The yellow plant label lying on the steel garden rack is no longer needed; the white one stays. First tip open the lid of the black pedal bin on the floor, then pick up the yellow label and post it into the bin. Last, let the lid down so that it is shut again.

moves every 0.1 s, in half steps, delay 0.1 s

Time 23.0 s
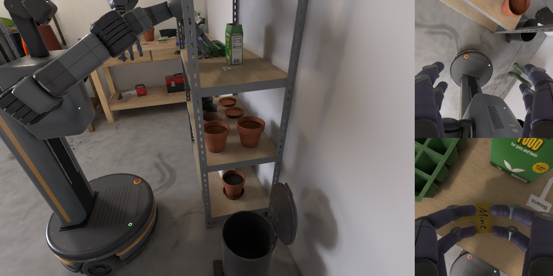C534 R489565549534590528564500423023t522479655i522521654m478524655r478476655e427521431 L401555525509597476554475420152t522588676i522412676m478412676r478588676e332549605

R479502473499496501500e504484466
R466500454496492502500e505478443
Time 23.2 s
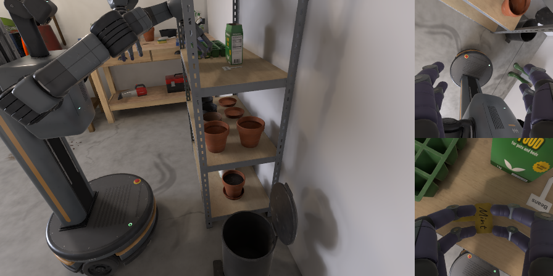C534 R488565548534590528564500423023t522479655i522521654m478524655r478476655e427521430 L401555525509597476554475420152t522588676i522412676m478412676r478588676e332549605

R453500439495490503500e507478429
R441498423493488505500e507480412
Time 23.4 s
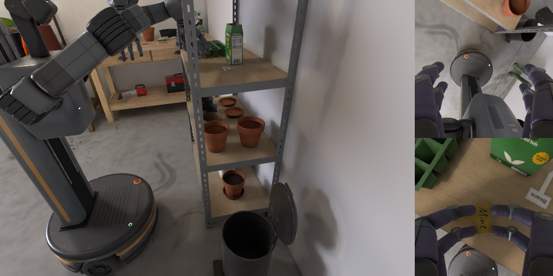C534 R485565544533590528566499425023t522479655i522520654m478524655r478476655e428518424 L401555525509597476554475420152t522588676i522412676m478412676r478588676e332549605

R431496406491484508500e505484402
R428494395491482510500e501488397
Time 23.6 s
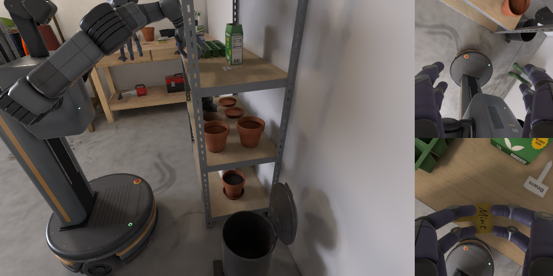C534 R480565538531591528569498427023t522479655i522520654m478524655r478476655e428516414 L401555525510597476554475420152t522588676i522412676m478412676r478588676e332549605

R429498391489484512500e496494397
R432506388489484515500e493504400
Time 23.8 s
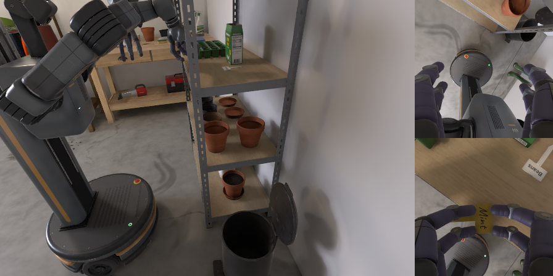C534 R470565525526593527574498433023t522479655i522520654m478524655r478476655e428515402 L401555525510597476554475420152t522588676i522412676m478412676r478588676e332549605

R437514384488484516500e492512401
R444522383487484518500e489520404
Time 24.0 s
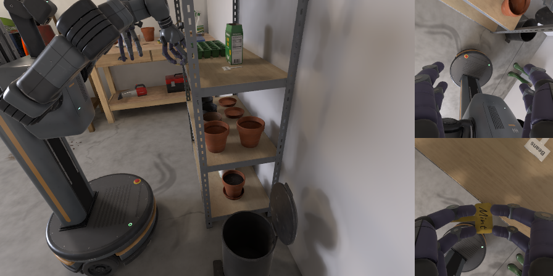C534 R463565512521595525578499438023t522479655i522520654m478524655r478476655e427515390 L401555525510597476554475420152t522588676i522412676m478412676r478588676e332549605

R448530381487484518500e486526407
R457538381488484516500e484534407
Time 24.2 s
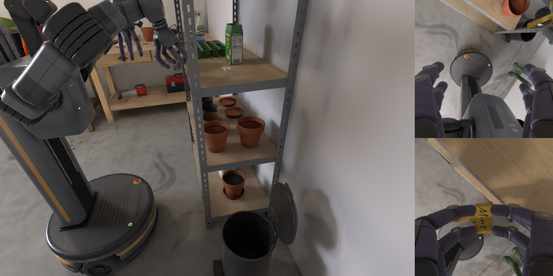C534 R456568500514596522582501442023t522479655i522520654m478524655r478476655e426517379 L401555525510597476554475420152t522588676i522412676m478412676r478588676e332549605

R468540380488484516500e479538409
R481546378488486516500e475542414 L500500500
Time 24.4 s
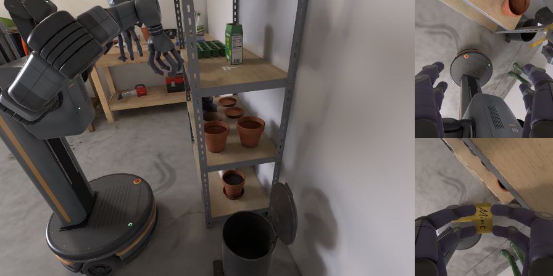C534 R451572487508598519585504447023t522479655i522520654m478524655r478476655e424520368 L401555525510597476554475420152t522588676i522412676m478412676r478588676e332549605

R493552379490486518500e471546418
R506558382491488516500
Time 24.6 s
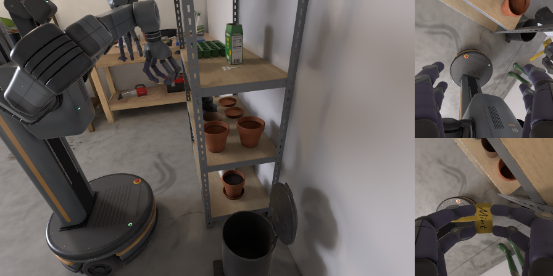C534 R448577473502599516587506452023t522479655i522520654m478524655r478476655e421525358 L401555525510597476554475420152t522588676i522412676m478412676r478588676e332549605

R518562384491488513500
R528568388491490510500
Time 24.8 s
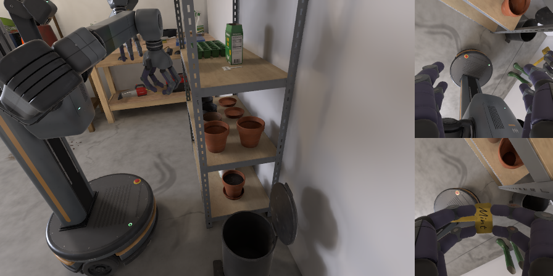C534 R448583461495599514589510456023t522479655i522520654m478524655r478476655e417531349 L401555525510597476554475420152t522588676i522412676m478412676r478588676e332549605

R538574395493492507500e467548447
R549580404495494503500e469542456
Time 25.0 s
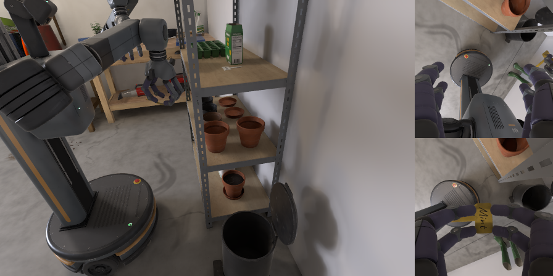C534 R451590448491599511590513459023t522479655i522520654m478524655r478476655e414537342 L401555525510597476554475420152t522588676i522412676m478412676r478588676e332549605

R556586413493494499500e477536469
R563592427491496495500
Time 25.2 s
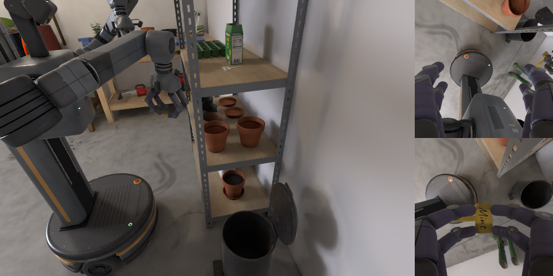C534 R456598438489599510591514461022t522479655i522520654m478524655r478476655e410542337 L401555525510597476554475420152t522588676i522412676m478412676r478588676e332549605

R569594438492498491500
R573598445492498488500
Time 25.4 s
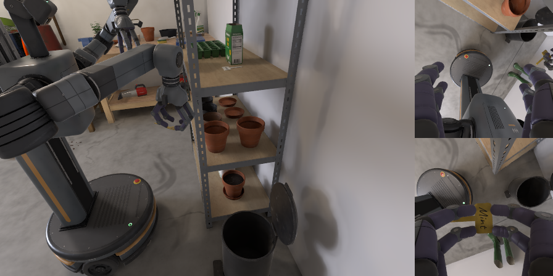C534 R462608430490599507592511463022t522479655i522520654m478524655r478476655e408546335 L401555525510597476554475420152t522588676i522412676m478412676r478588676e332549605

R575600452492500485500
R577602456492500485500e510522504
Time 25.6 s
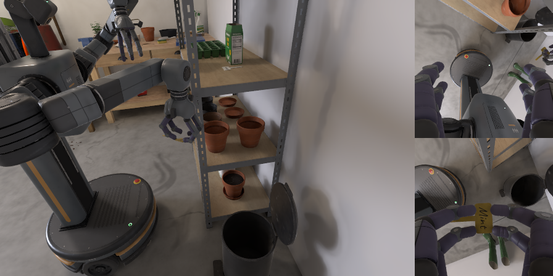C534 R470619423494600504593507463022t522479655i522520654m478524655r478476655e408549334 L401555525510597476554475420152t522588676i522412676m478412676r478588676e332549605

R577602462492498482500e516518512
R577602465492498482500
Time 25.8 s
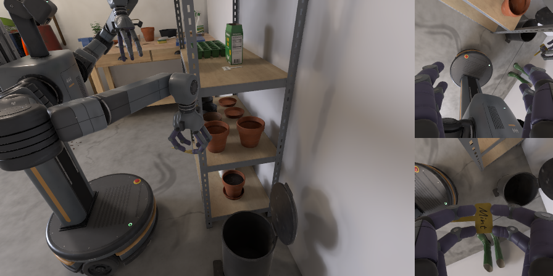C534 R478630419499600502593502463022t522479655i522520654m478524655r478476655e410552335 L401555525510597476554475420152t522588676i522412676m478412676r478588676e332549605

R577604465492500482500
R576604466493500481500
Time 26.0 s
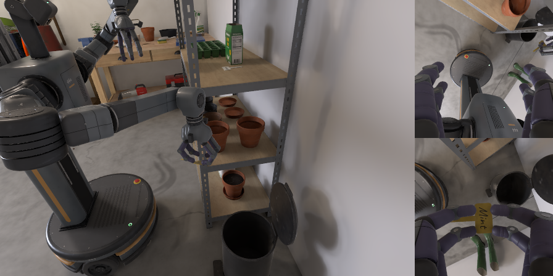C534 R486641415504600499593495464022t522479655i522520654m478524655r478476655e412554336 L401556525510597476554475420152t522588676i522412676m478412676r478588676e333550605

R573608466495498479500e524528521
R575608468493498478500
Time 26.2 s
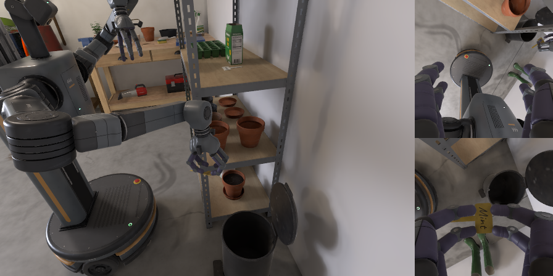C534 R495652411510599496593489464022t522479655i522520654m478524655r478476655e415558339 L401555525510597476554475420152t522588676i522412676m478412676r478588676e333549605

R575608468492498479500
R571610469493496481500
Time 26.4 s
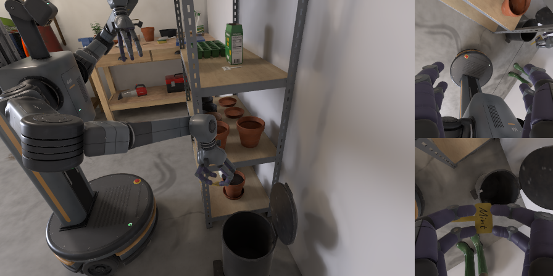C534 R503664407517598494592482465022t522479655i522520654m478524655r478476655e418561341 L401555525510597476554475420152t522588676i522412676m478412676r478588676e333550604

R568612469495496479500e526544534
R565612470495496479500e526548540
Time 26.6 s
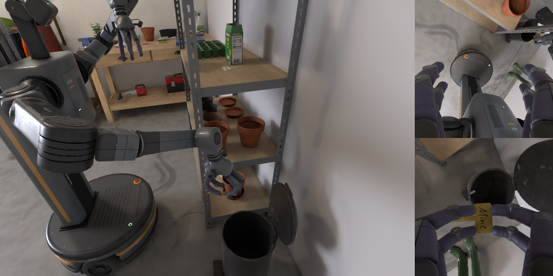C534 R511675404523597491591475467022t522479655i522520654m478524655r478476655e421565345 L401555525510597476554475420152t522588676i522412676m478412676r478588676e333550604

R564614471496496480500e527558545
R558618471495496482500e523566550
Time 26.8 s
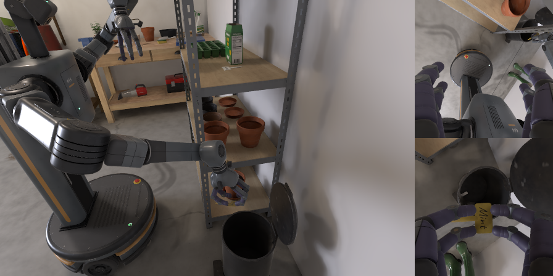C534 R518687400530595489589468468022t522479655i522520654m478524655r478476655e425570350 L401555525510597476554475420152t522588676i522412676m478412676r478588676e332549605

R554616473496496483500e519570554
R541608481498496487500e513568555
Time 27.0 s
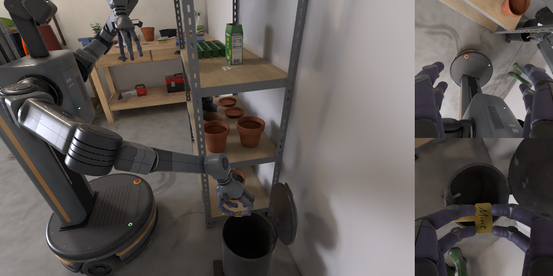C534 R525700397535593488588463470022t522479655i522520654m478524655r478476655e427577356 L401556525510597476554475420152t522588676i522412676m478412676r478588676e332549605

R529596488498496490500e509568553
R521582495e504562552
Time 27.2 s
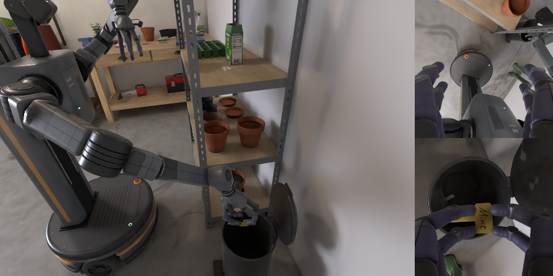C534 R530712395539591488587459471022t522479655i522520654m478524655r478476655e429585362 L401555525510597476554475420152t522588676i522412676m478412676r478588676e332549605

R514572496e500554551
R510554498
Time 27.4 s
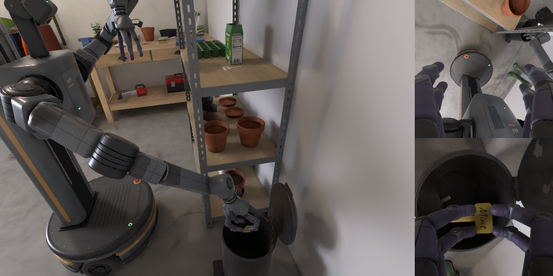C534 R532721394541591487586457473022t522479655i522520654m478524655r478476655e430591368 L401555525510597476554475420152t522588676i522412676m478412676r478588676e332549605

R506538500
R504518498
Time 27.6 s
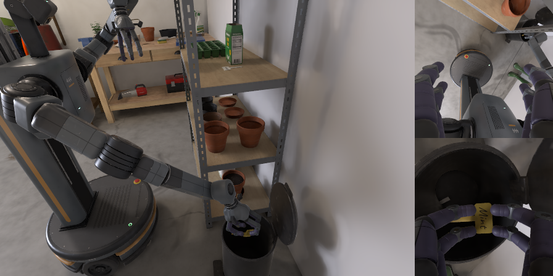C534 R533727394541590488586457473022t522479655i522520654m478524655r478476655e430596373 L401555525510597476554475420152t522588676i522412676m478412676r478588676e332549605

R501506501
hold
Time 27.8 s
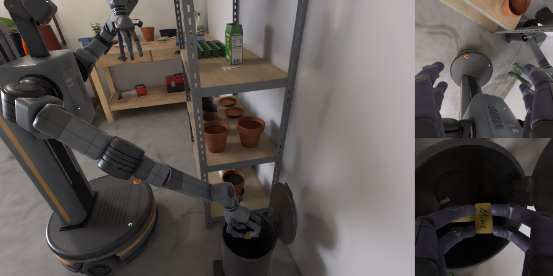C534 R533730394541590487586457473022t522479655i522520654m478524655r478476655e429598375 L401555525510597476554475420152t522588676i522412676m478412676r478588676e332549605

hold
R500498500
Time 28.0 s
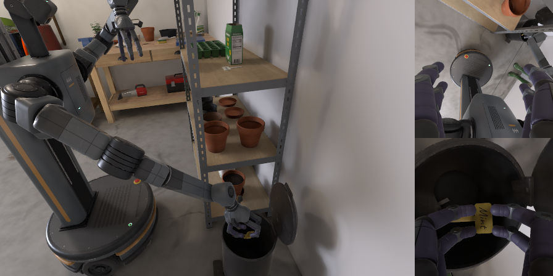C534 R533730394541590487586457473022t522479655i522520654m478524655r478476655e429599375 L401555525510597476554475420152t522588676i522412676m478412676r478588676e332549605

R500496500t500498500i500501500m500497499r500502499
R500494500t500495501i500505501m500502500r500498500e494504489
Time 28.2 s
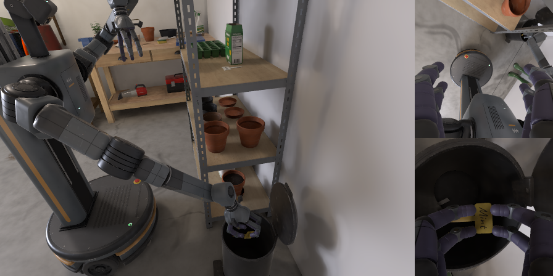C534 R533730394541590487586457473022t522479655i522520654m478524655r478476655e429598375 L401555525509597476554475420152t522588676i522412676m478412676r478588676e332549605

R500492500t500492501i500509502m500505501r500494501e492506488
R499488499t500493501i500509502m500506501r500494501
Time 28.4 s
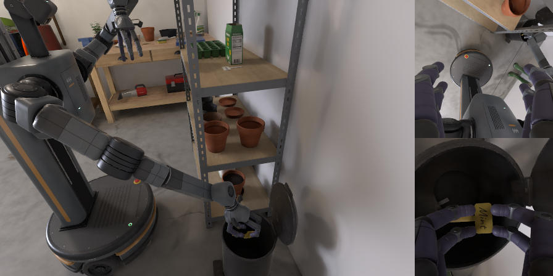C534 R533729394542590488586457473026t522476655i522522654m478524655r478476655e429599374 L401555525509597476554475420152t522588676i522412676m478412676r478588676e332549605

R497478500t500499500i500503501m500502500r500498500
R494458500r500501500
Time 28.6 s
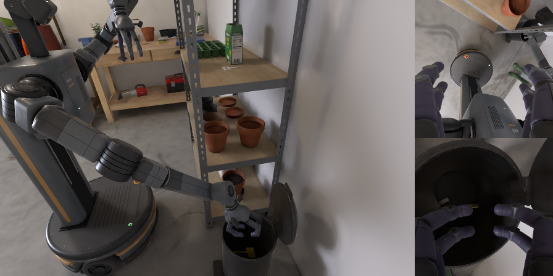C534 R533728394542590487586457473038t522471656i522528656m478528656r478472656e429598372 L401555525509597476554475420152t522588676i522412676m478412676r478588676e332549605

R496440502m500499500
R511424502
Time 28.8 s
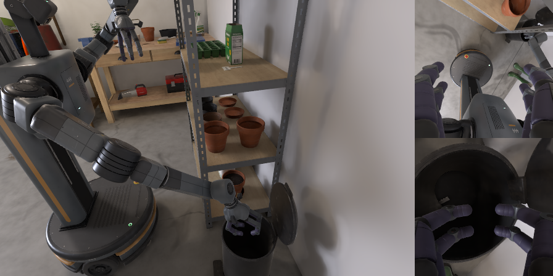C534 R533724394542590487586456473037t522472656i522528656m478529656r478471656e428596369 L401555525509597476554475420152t522588676i522412676m478412676r478588676e332549605

R531414501499500499500e507452480
R548398500498498496500e512448487
